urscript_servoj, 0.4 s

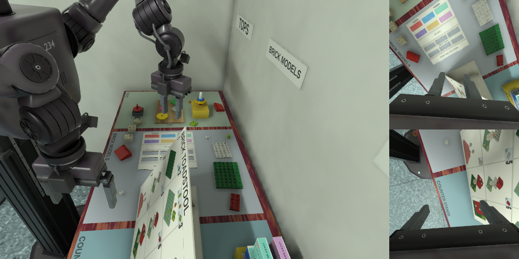R joints 136 58 -123 139 -77 21 69, 331 -215 227, 0 0 -100, 99 14 0, 110. L joints 140 26 -129 115 -59 35 -115, 429 112 264, 0 0 -100, 95 -32 0, 40. Torso joints 720. Base. Camera 603 -465 642, -14 79 -59, 98 20 4
servoj([2.3818, 1.0088, -2.1553, 2.4309, -1.3446, 0.3585, 1.2044]) # right
rq_move(0) # right
servoj([2.4493, 0.4454, -2.2521, 2.0091, -1.0217, 0.6059, -2.0011]) # left
rq_move(162) # left
set_torso([0.720])
set_base([0.000, 0.000, 0.0000])

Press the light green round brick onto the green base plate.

servoj([2.2895, 0.5608, -2.2344, 1.9116, -1.1468, 0.4790, -1.4489]) # left
rq_move(167) # left
set_base([0.000, 0.000, -0.0003])
